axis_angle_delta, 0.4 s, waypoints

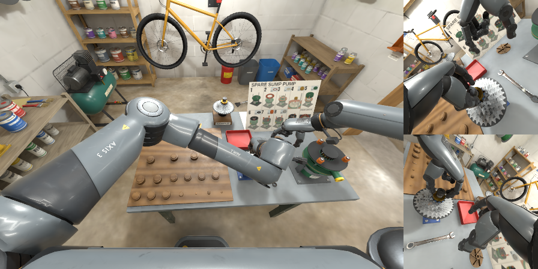R 504 -359 207, 0 -1 -100, 61 80 -1, 50, tips 16 1 124, 28 91 125, 6 44 75, -13 40 66. L 446 -237 174, 1 0 -100, -100 8 -1, 30, tips 17 -23 124, 26 -70 124, 6 -70 125, -13 -40 66. Base. Head 0 50. Camera 127 -2 706, 64 0 -77, 0 -100 0

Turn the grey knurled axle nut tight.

right position: 0.0 0.1 0.0; rotation: -1.00 0.00 0.01 0.1; gripper: 5.0; thumb: 0.0 0.1 0.0; index: 0.0 0.0 0.0; middle: 0.0 0.0 0.0; ring: 0.0 0.0 0.0
left position: 0.0 0.0 0.0; rotation: -0.58 0.17 -0.79 0.2; gripper: 2.0; thumb: -0.1 -0.6 0.0; index: 0.0 0.4 0.0; middle: 0.0 0.5 0.0; ring: 0.0 0.0 0.0
head: -0.1 0.0
